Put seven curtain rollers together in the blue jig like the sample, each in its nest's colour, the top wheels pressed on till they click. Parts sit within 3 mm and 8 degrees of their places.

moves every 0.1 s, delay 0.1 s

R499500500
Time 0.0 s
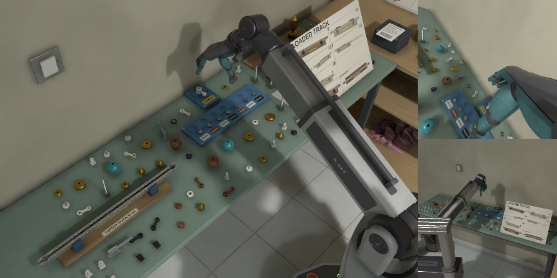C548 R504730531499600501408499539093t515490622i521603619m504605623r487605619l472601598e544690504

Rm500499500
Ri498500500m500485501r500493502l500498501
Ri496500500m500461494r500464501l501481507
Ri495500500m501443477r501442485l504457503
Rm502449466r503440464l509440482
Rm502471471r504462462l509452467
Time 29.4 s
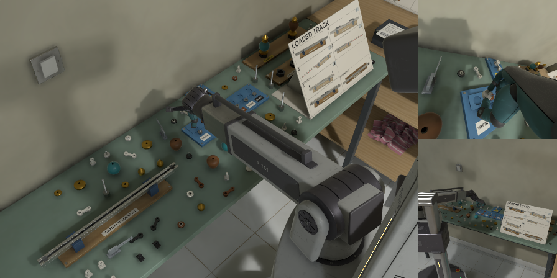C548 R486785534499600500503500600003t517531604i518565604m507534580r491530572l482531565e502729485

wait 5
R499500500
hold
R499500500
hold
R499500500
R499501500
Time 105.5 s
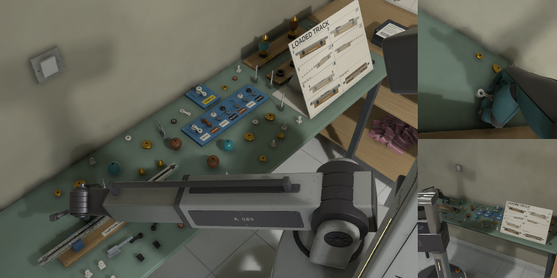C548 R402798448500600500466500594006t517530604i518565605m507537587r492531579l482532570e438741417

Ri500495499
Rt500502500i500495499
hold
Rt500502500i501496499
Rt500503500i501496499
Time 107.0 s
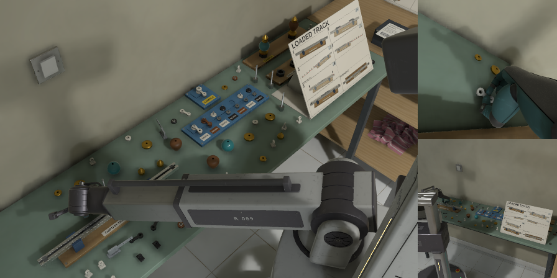C548 R402796448500600500466500594000t518537605i520554603m507533579r492529572l483531564e438739417

hold
Rm500500499r500500498
hold
R500499501
R500492501
R502483502500499500500
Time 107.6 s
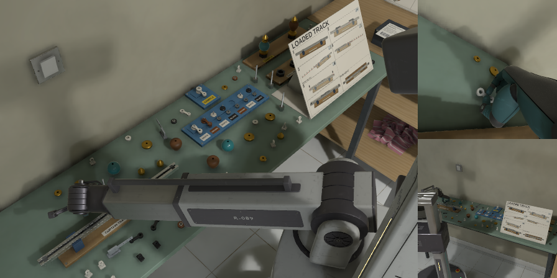C548 R402794448500600500466500594000t518538605i520554603m507534578r492529570l483531563e438737417

R507473504500496500500
R514467507500492500500
R524469512500486500500
R533476516499482500500
R538483519499479500500
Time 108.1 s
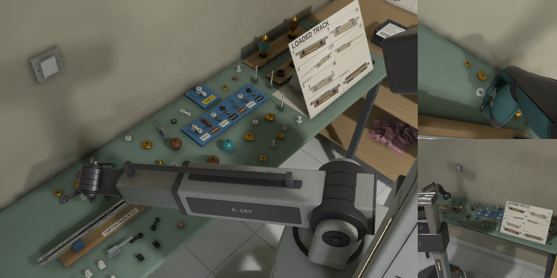C548 R408780451500600500455500589000t518538605i520554603m507534578r492529570l483531563e447725421

R540490521500478500500
R541495524500478500500
R540498525499478500500
R539500526499478500500
R538500528500479500500
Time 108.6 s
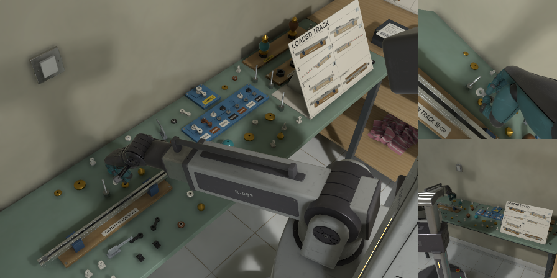C548 R433775464500600499420500560000t518538605i520554603m507534578r492529570l483531563e475720436

R537500529500480499500
R535500530500480499500
R534500532500480500500
R533500533500481500500
R533501535500482500500
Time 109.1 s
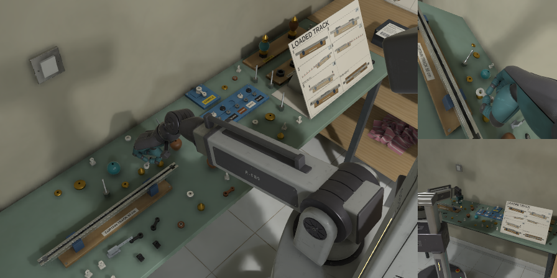C548 R453774481500600500404500527000t518538605i520554603m507534578r492529570l483531563e496719457

R532501535500482499500
R530500535500483499500
R530500537499483499500
R529501537499484499500
R528501538500484500500
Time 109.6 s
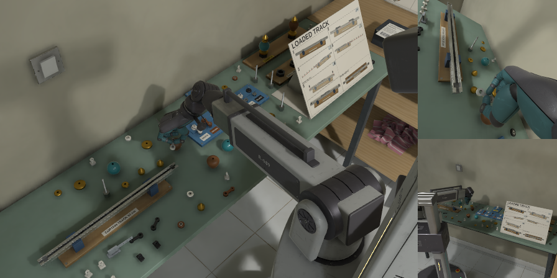C548 R471775500500600500400500494000t518538605i520554603m507534578r492529570l483531563e509720482

R528500538500485500500
R527500538500485499500
R526500539500485499500
R526501539500486499500
R526503539500486499500
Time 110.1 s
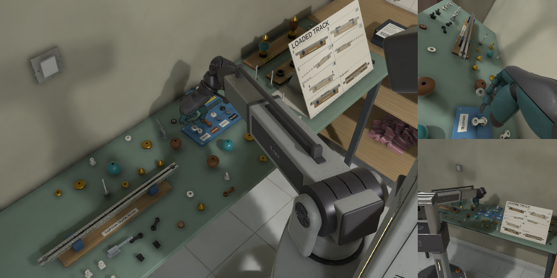C548 R487774521500600500406500465000t518538605i520554603m507534578r492529570l483531563e518721509

R525504538500486499500
R525507539500486500500
R524510537500486500500
R521516533500488499500
R516520525500491499500
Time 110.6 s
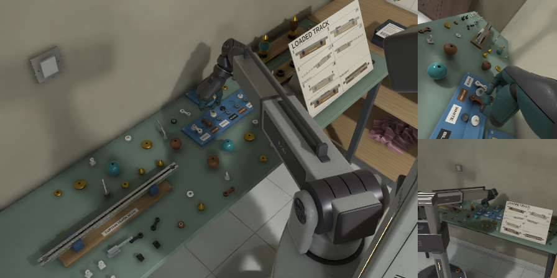C548 R501778542500600500419500442000t518538605i520554603m507534578r492529570l483531563e526724535

R509520515500494500500
R504517507
R501510501
hold
hold
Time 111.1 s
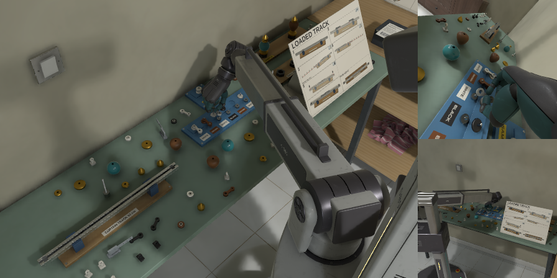C548 R505787548500600500423500436000t518538605i520554603m507534578r492529570l483531563e529732545

hold
hold
hold
R498499500
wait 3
R500501500500495499500
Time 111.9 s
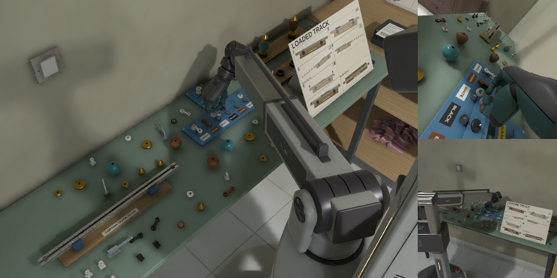C548 R505787548500600500423500436000t518538605i520554603m507534578r492529570l483531563e529732545

R500501500500491499500
R500502500500494500500
R500503500
R500504500
R499504500
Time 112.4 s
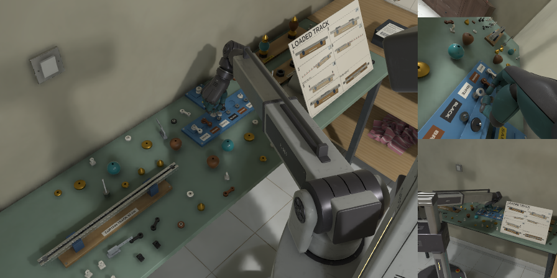C548 R505788548500600500429500430000t518538605i520554603m507534578r492529570l483531563e527733546

R499504500
R499504500
R499504500
R499505500
R499506500
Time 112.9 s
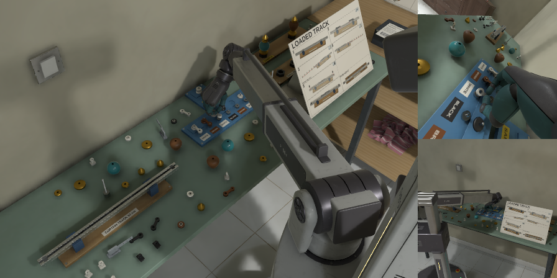C548 R505790548500600500429500430000t518538605i520554603m507534578r492529570l483531563e527735547

R499506499
R499504499
hold
hold
Rt500501499i500499500r500500499
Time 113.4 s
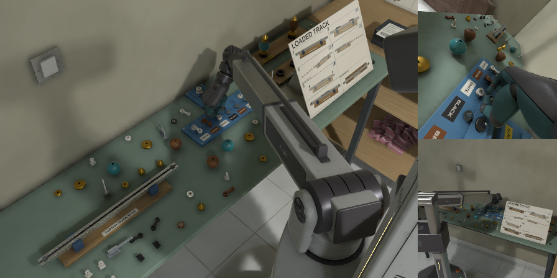C548 R505792548500600500429500430000t518538604i519554603m507534578r492529570l483531563e527737546

Rt500500501i500499500r500500501
Rt500499500i500501500r499500500
Rr500500499
R499500500t500498499i500502500r500500499
Rt500496500i499506501m500501503r500501503l500500502
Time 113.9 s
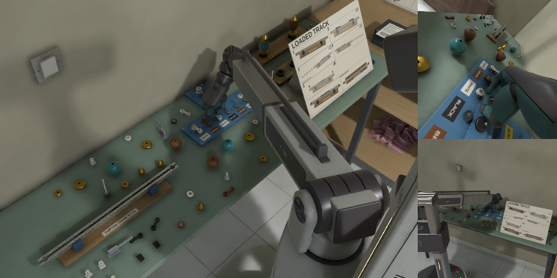C548 R505793548500600500429500430000t518537604i519555603m507534578r492529571l483531563e527737546

Rt500494501i499507501l499501504
Rt500497500m500501503r500500504l499501504
Rm500501503r500501503l500501504
Rm500501503r499501503l500501505
R499495500t500501500m500501503r499501503
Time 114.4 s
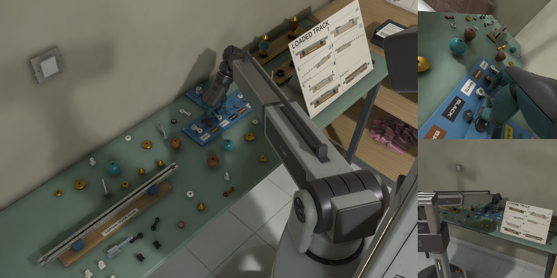C548 R505793548500600500429500430001t518532604i518562604m507535582r492531576l482532567e527737547

R499488499m499501503l500501502
R497480493t500499500i500501500
R494473483500499500500t500499500m500501502
R491473471500498500500t500498500i500502501m500500502
R487479459500497500500
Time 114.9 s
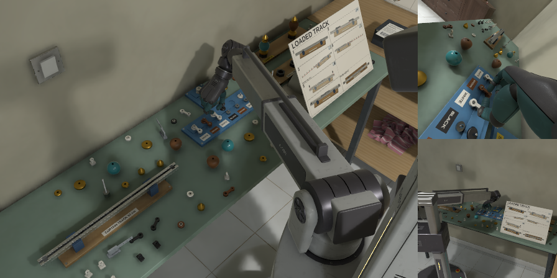C548 R503783543500600500430500429003t518532604i519563605m506536585r491531578l482533570e526730543

R485485451500497500500t500497500i499503500m500500501
R485490449499497500500
R485494448499497500500t499497500i499503500
R484497447499497500500i500503500
R484499448499497500500t500497500i500503500
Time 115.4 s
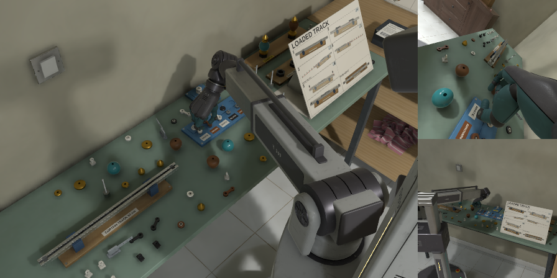C548 R496776516500600500434500425008t517528604i518567605m506536587r491531578l482533570e520722518

R484500448500497500500t500497500i500503500
R485502448500497500500t500497500
R484504448499497500500i499502500
R485507450499497500500
R485511450499497500500t500499500
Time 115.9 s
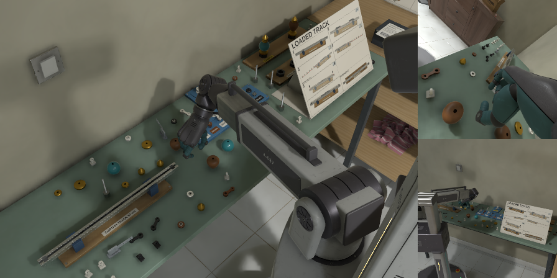C548 R487777487501600501438501421014t517525604i517571605m506536587r491531578l482533570e513722491

R487516456499498500500
R490522466500498500500
R493523479
R497521491
R499515497
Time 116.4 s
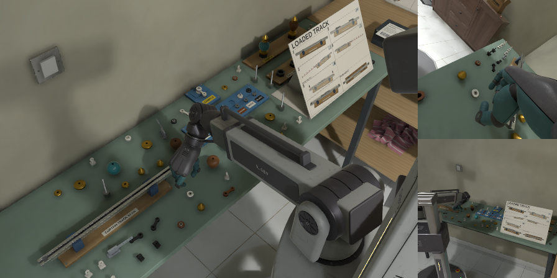C548 R482788468501600501441501419015t517524604i517571605m506536587r491531578l482533570e508729473

R499506500
hold
hold
R501503496499500501500
R502507492
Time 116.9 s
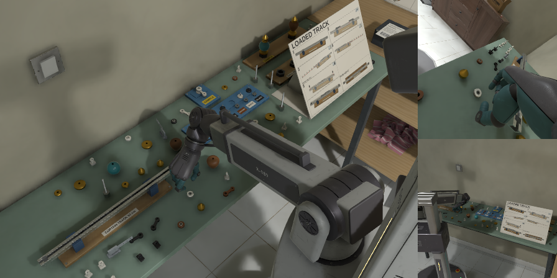C548 R482791467500600500441500419015t517524604i517571605m506536587r491531578l482533570e508732472

R502513492
R501517494
R501517496
R500513499
R499507501
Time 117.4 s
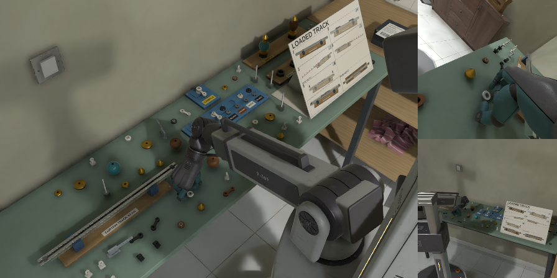C548 R483798464500600500441500419015t517524604i517571605m506536587r491531578l482533570e509738469

hold
R500502501t500502500i500499501
Rt500505500i500496501
hold
Rt500504500
Ri500496500
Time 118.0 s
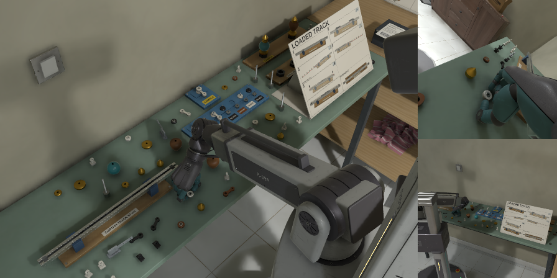C548 R483799463499600499441499419010t517528604i517569605m506536587r491531578l482533570e509740470

Ri500496500
Rt500502500i500496500
Rt500502500i500496500
Rt500503500i500496500
Rt500500499i500499500m500500499r500500499l501500500
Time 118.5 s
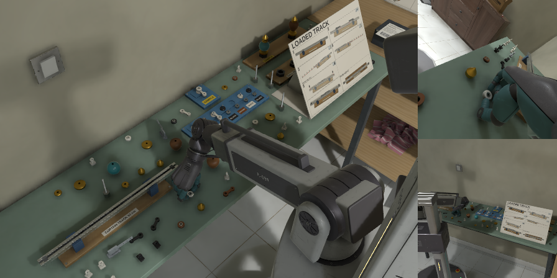C548 R483799464500600499441499419005t517531604i518565604m506536587r491531578l482533570e509740470

Rm500499496r500499496l501499498
Rt500502499i500498500m500498496l501499497
Rm500498496r501499496l501499496
Rm500498496r501499496l501499497
Rr500499496
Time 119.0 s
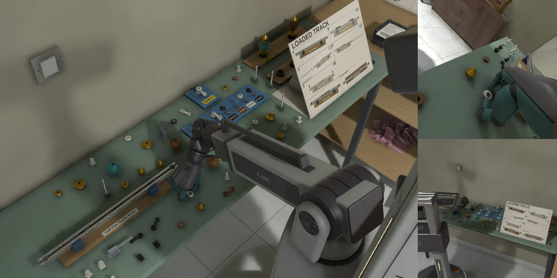C548 R483799464500600499441499419003t517531604i518564604m507534582r492530575l482531566e509740470

Rt501502499m500500497r500499496l501500499
R500499501r500500497
R499495501r500500498
R499493501m500500501
R500492500t500501500
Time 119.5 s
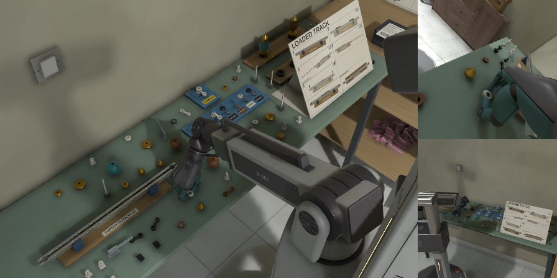C548 R483797464500600500441500419003t518531604i518565605m507534579r492530572l483531564e509739469

R500492500r499500500l500500501
R499491501
R499487503m500500501l500500502
R501483507499501500500
R503480516499503500500
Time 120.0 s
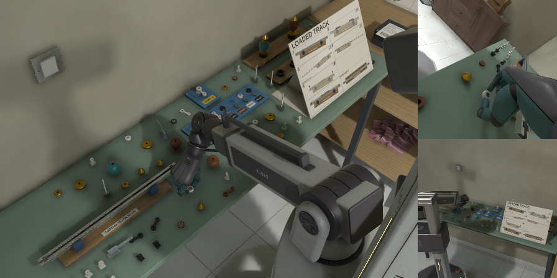C548 R483791464500600500441499419003t518531604i518564605m507534580r491530572l482531565e509734469

R505480524500504500500
R506484531500505500500
R506490534500506500500
R507495536500506499500
R507498535500506499500
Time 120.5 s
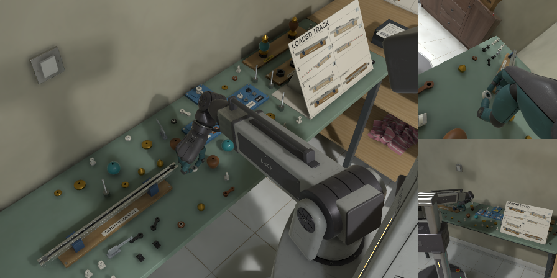C548 R487783480499600499434499425003t518531604i518564605m507534580r491530573l482531565e513727481

R507499535501506500500
R507500536501506500500
R507500537500506500500
R507501535500506500500
R507501535501506499500
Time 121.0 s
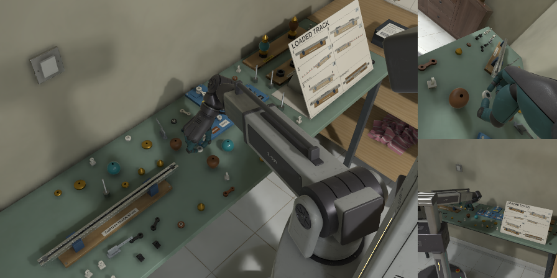C548 R491782499499600499425498433003t518531604i518564605m507534580r491530573l482531565e518727497

R507501536501506499500
R507501535500506500500
R507500535500507500500
R507500536501507500500
R507501536501506500500
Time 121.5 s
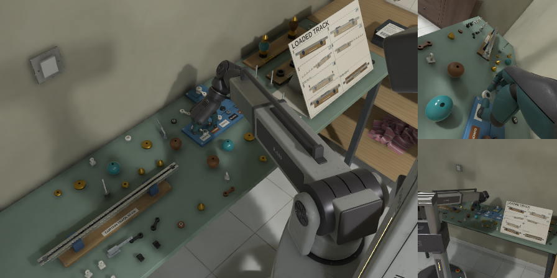C548 R496783519499600499418499443003t518531604i518564605m507534580r491530573l482531565e523728514

R507501536500506499500
R507501535500506499500
R507502535501506500500
R507503534501506500500
R507506534501506500500
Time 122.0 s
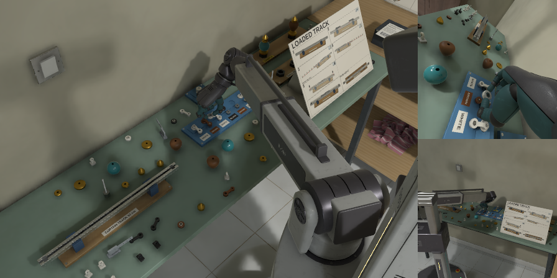C548 R500783539500600499412499453003t518531604i518564605m507534580r491530573l482531565e528729531

R506508530500505500500
R504510521500504500500
R502511512
R500507504
hold
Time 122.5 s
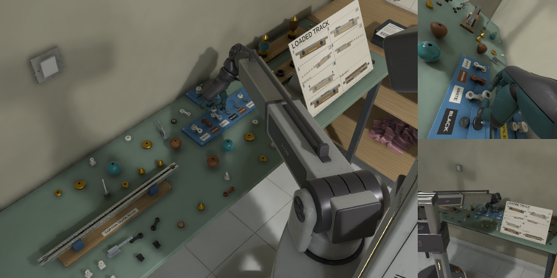C548 R503788551499600499409499459003t518531604i518564605m507534580r491530573l482531565e532733542

hold
R498500499501501499500
R498501499
R499502499501500499500
R499503499
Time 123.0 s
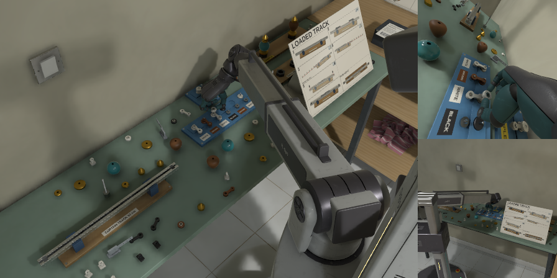C548 R503789551500600500408500460003t518531604i518564605m507534580r491530573l482531565e531734542

R499504499
R499504500
R499504500
R499504500
R499503500
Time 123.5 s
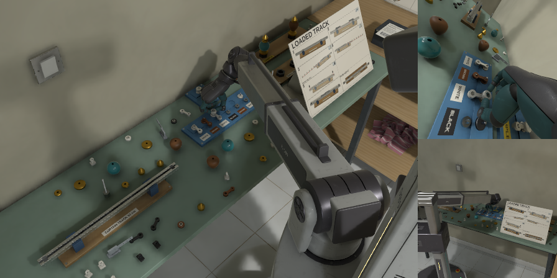C548 R503791551501600500408501460003t518531604i518564605m507534580r491530573l482531565e531735541

hold
hold
Rt499501499r500501500
Rt500501500i500499500r500501500
Rt500499500i500501500r500500499l500500499
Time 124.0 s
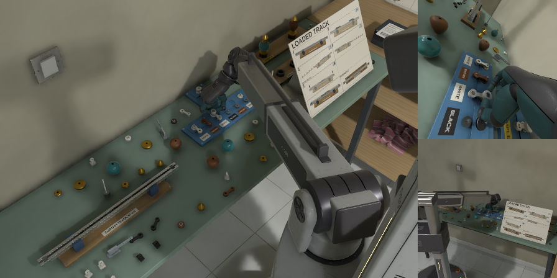C548 R503791551501600500408501460003t517531604i518564605m507534580r491530573l482531565e531736542

Rr500499499l500500499
Rt500499500i500501500
Rt500498500i499501500l500500501
Rt500496500i499503500
Rt500496500i499505500
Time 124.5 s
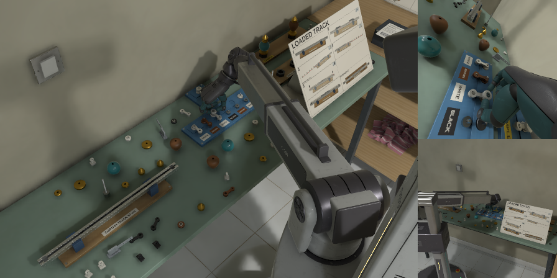C548 R503791551501600500408501460006t518529604i518566605m507534581r491529573l482531565e531736541

Rm500501503r500501503l501501502
Ri500502500l501501504
R500499500m500501503r500501503
R499495500m500501503r500501503
R499492500m500501503l500501502
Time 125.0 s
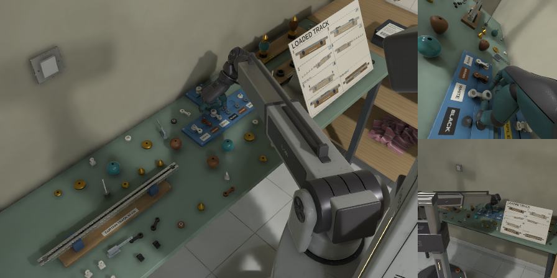C548 R503791551501600500408501460012t518525604i517570605m507535584r491531576l482531568e531736542

R499493500m500501503l500501502
R500496501l500501502
hold
hold
Rt500502500i500498500
Rt500506500i501495500
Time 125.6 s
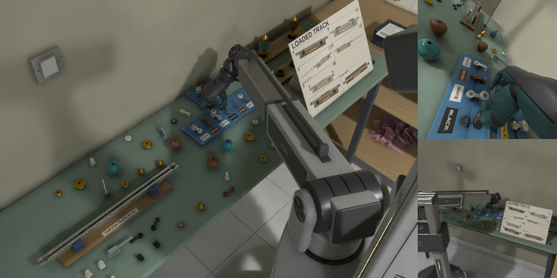C548 R503789551501600500408501460013t518525604i517570605m507536587r491531578l482532570e531733542

Rt500509500i501492499
Rt500510500i501490499
Rt500503499i500497499m500500499r500500499
Rt501510494i502488493m500499497r500499496l501499498
Rt500495500i500498500m499501500r500500499l500500501
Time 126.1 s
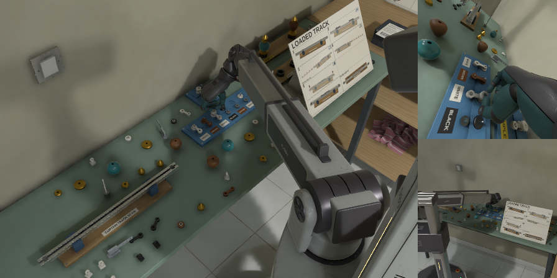C548 R503789551501600500408501460000t518535604i519561604m507536586r491531578l482532570e531733542

Rt500497501i500499501
Rt499499503r500500501l500501502
Rm500500501
Rt500504498i500497498l501500500
Rt500501499i500501500
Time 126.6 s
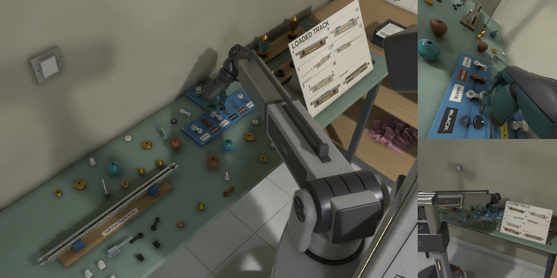C548 R503789551501600500408501460000t517537604i519558604m506536587r492531578l482532571e531733542

Ri500501500
R499503500t500500501
R499506499
R499509499
R499511500
R499513500i499501502
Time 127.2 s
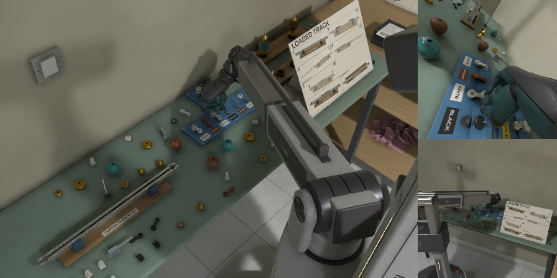C548 R503790551500600500408500460000t517539603i519557602m506536587r492531578l482532570e531735542

R500513500i499503504
R500513500t501497504
Rt501497505i499504505
R500511500i499504506
R500509500t501496506i498505507
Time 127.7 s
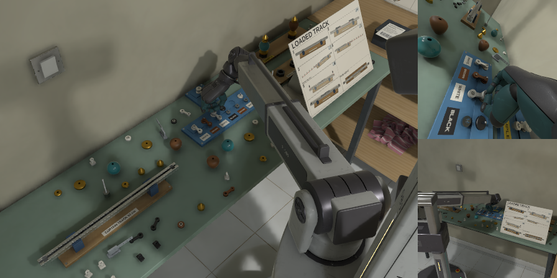C548 R503791551500600500408500460000t517540601i520556600m506536587r492531578l482532570e531736542

R500503501t501496506
R500498501t501494506i498508507
R500492500t501489505i497513506
R499489500t501485504i497517505
R499492500t500492500i499509500
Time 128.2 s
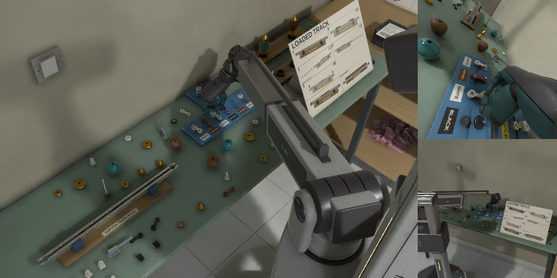C548 R503789551501600500408501460000t518534607i518562607m506536587r492531578l482532570e531734542

Rt499499496i500500497
Rt499503496i501495496
hold
R499498500
R499492499t500501500i500499500
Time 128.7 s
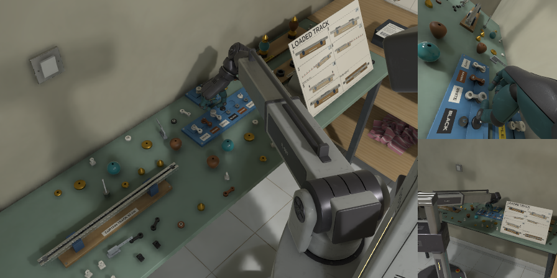C548 R503787551501600500408501460008t518529604i518567605m506536587r492531578l482532570e531732542

R499484497500499501500t500499500i500499500
R496478487500496501500t500504498i501494497m500499498r500500497l501500499
R493476475500493500500t500499500i500501500m500501500r499500500l500501501
R489480462500489500500m500501500
R487486454499485500500m500501501r500500501
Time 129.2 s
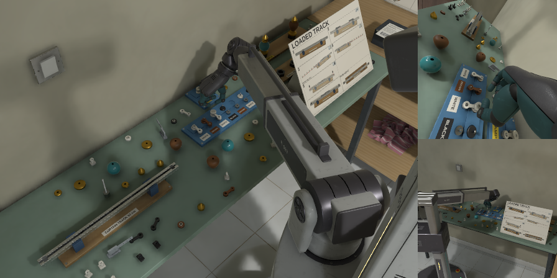C548 R501778545500600501411500455004t518531603i518564604m506536586r491531577l482532570e530724537

R486491449499484500500
R486495449500484500500t500498500i500502500l501500500
R486497448500484500500
R486499448499484499500
R485500448499484499500t500499500
